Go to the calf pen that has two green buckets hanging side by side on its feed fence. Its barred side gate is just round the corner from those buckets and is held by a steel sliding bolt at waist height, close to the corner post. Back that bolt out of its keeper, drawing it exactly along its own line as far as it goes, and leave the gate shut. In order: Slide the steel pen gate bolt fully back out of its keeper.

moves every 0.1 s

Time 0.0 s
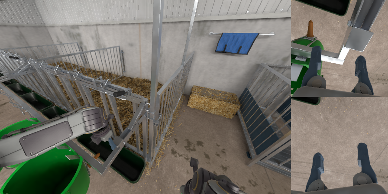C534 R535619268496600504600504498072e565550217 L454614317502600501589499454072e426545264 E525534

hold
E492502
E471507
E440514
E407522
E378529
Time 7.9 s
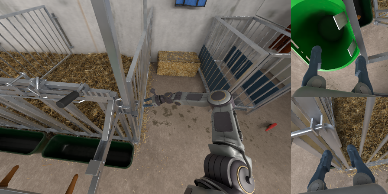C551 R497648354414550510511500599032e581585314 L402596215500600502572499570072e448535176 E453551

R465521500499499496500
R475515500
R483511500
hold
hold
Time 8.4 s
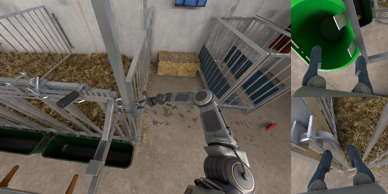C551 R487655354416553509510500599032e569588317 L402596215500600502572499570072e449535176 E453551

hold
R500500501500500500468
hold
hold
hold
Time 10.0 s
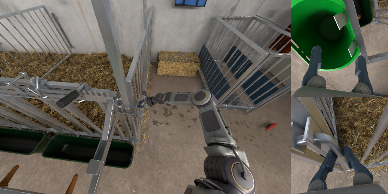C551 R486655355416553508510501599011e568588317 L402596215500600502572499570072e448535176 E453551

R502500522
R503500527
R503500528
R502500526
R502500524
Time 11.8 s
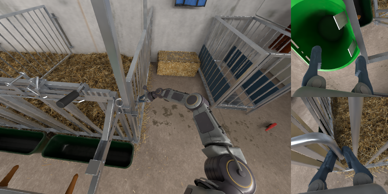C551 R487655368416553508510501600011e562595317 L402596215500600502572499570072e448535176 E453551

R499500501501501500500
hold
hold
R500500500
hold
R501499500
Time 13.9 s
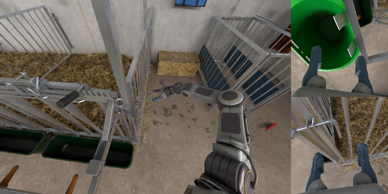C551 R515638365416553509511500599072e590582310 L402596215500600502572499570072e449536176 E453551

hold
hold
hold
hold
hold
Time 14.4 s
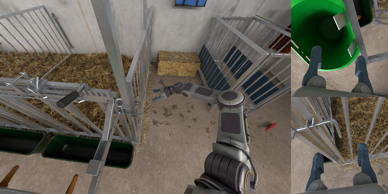C551 R515638365416553509511500599072e590582310 L402596215500600502572499570072e449536176 E453551

done
